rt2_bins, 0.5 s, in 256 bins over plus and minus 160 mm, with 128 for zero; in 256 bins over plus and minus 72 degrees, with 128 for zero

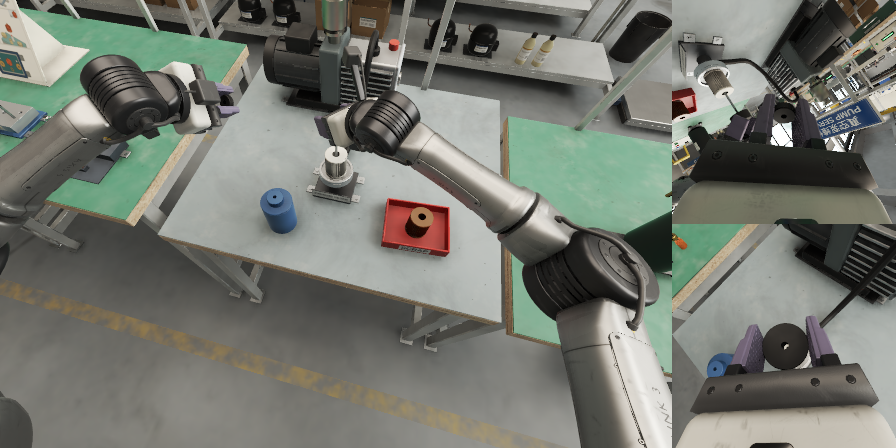R 657 130 213, 55 62 -56, 75 -67 0, 51. L 601 323 261, 76 -23 -60, 63 42 65, 24. Camera 222 16 620, 45 12 -88, 25 -97 0

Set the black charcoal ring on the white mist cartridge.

0 128 128 122 128 128 128 130 128 128 128 128 128 128 255
